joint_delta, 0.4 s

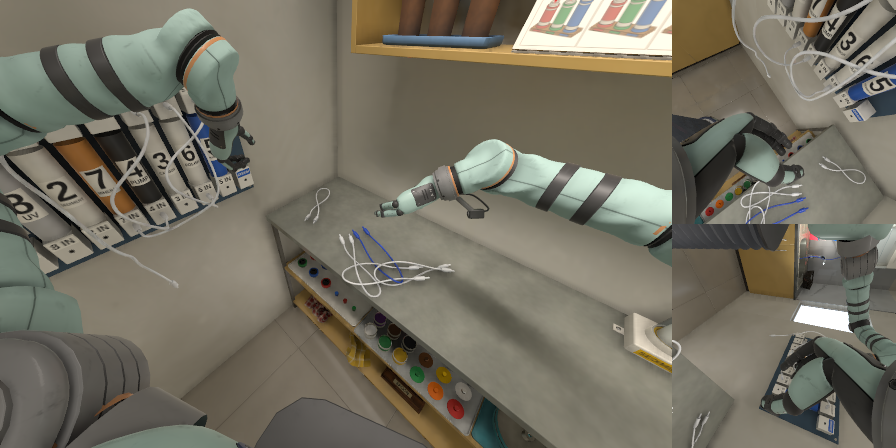R joints 90 42 -77 83 -52 54 46, 500 59 1194, 46 59 -66, -78 62 0, 27, tips 13 12 104, 13 67 105, 5 37 62. L joints 106 92 -79 117 -130 118 -8, 449 364 1307, 84 6 -54, 52 -40 76, 25, tips 13 -20 105, 18 -58 105, 3 -58 105. Torso joints 363. Base. Head 20 40. Camera 87 30 1502, 70 26 -66, 34 -94 -1

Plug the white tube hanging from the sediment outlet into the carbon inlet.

R500500500500500500500501t500500500i500500500m500500500 L316530558531637178666500t500500500i501500500m500500500 B500500500
